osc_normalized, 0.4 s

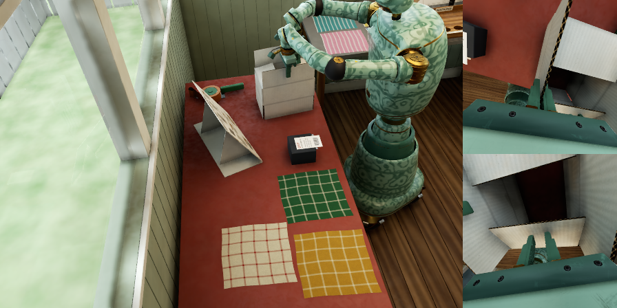R 486 -120 243, -7 16 -98, 16 -97 -17, 21. L 550 7 252, 1 -3 -100, 16 -99 3, 3. Base. Camera 744 1640 1353, 6 -72 -70, -99 3 -11

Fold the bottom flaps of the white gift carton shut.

[0.004, 0.008, -0.052, -0.023, -0.005, -0.001, 0.63, 0.000, 0.000, 0.000, 0.000, 0.000, 0.000, 1.00, 0.000, 0.000, 0.000]
